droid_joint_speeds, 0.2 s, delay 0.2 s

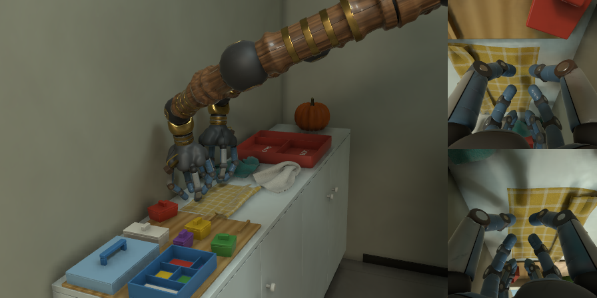R joints -37 72 109 58 107 71 15, 793 -78 809, -2 21 -98, -71 69 16, 39, tips 0 -29 179, 29 0 179, 0 29 179, -29 0 179. L joints 20 69 -103 57 89 -61 -98, 797 73 809, -1 -19 -98, 71 69 -15, 39, tips 0 29 179, 29 0 179, 0 -29 179, -29 0 179. Torso joints 445. Base. Camera 59 1326 1391, 43 -86 -29, -90 -44 -4

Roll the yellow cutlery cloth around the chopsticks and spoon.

[0.02, -0.04, 0.00, -0.06, 0.01, -0.05, 0.03, 0.80, 0.000, 0.000, 0.000, 0.000, 0.000, 0.000, 0.000, 0.000, 0.000, 0.000, 0.000, 0.000, -0.03, -0.04, 0.01, -0.07, -0.01, 0.02, -0.04, 0.80, 0.000, 0.000, 0.000, 0.000, 0.000, 0.000, 0.000, 0.000, 0.000, 0.000, 0.000, 0.000, 0.000, 0.000, 0.000, 0.00]
